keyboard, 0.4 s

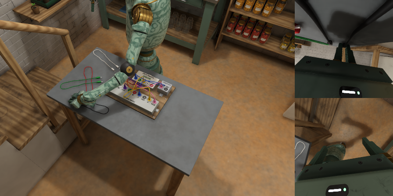R -440 996 1629, -21 98 -3, -15 -1 99, 110. L -500 1180 822, -76 57 31, -38 0 -92, 11. Base. Camera 1195, 0 81 58, 100 0 0

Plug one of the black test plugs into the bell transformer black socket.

L> a1 r1 x11
